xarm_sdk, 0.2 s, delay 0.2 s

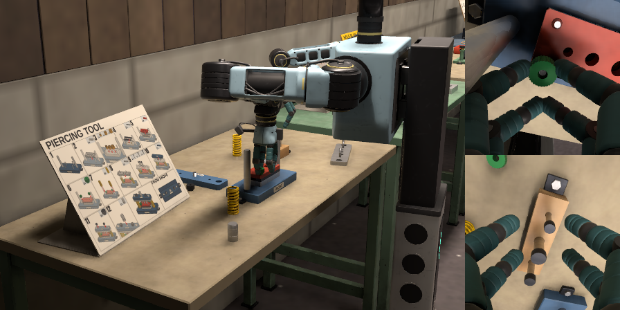R 424 -399 119, 0 1 -100, -99 -13 0, 38, tips 19 -27 131, 19 27 131, -19 27 131, -19 -27 131. L 335 -13 81, 0 0 -100, 12 -99 0, 17, tips 20 16 130, 19 -17 130, -19 -4 126, -19 6 126. Base. Camera -236 1608 665, 37 -88 -30, -92 -38 -1
right.set_servo_cartesian([424.3, -399.2, 118.6, 180.0, 0.3, -82.4])
right.set_gripper_position(290)
right.move_thumb(18.6, -27.3, 130.9)
right.move_index(18.6, 27.0, 130.9)
right.move_middle(-18.6, 27.0, 131.0)
right.move_ring(-18.6, -27.0, 130.8)
left.set_servo_cartesian([334.7, -13.5, 80.9, -179.8, 0.0, 6.8])
left.set_gripper_position(127)
left.move_thumb(19.5, 16.4, 130.0)
left.move_index(18.6, -16.6, 130.3)
left.move_middle(-18.6, -4.3, 126.1)
left.move_ring(-18.6, 5.6, 126.0)
base.move(0.0, 0.0, 0.0)

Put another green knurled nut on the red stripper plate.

right.set_servo_cartesian([423.2, -399.3, 119.2, 180.0, 0.2, -82.5])
right.set_gripper_position(294)
right.move_thumb(18.6, -27.5, 130.9)
right.move_index(18.6, 27.3, 131.0)
right.move_middle(-18.6, 27.3, 131.1)
right.move_ring(-18.6, -27.3, 130.9)
left.set_servo_cartesian([333.2, -9.9, 81.5, -179.9, 0.5, -4.2])
left.set_gripper_position(13)
left.move_thumb(18.9, -9.4, 117.2)
left.move_index(19.6, 21.4, 105.9)
left.move_middle(-18.6, 19.4, 110.1)
left.move_ring(-18.6, -18.2, 109.8)
base.move(0.0, 0.1, 0.0)
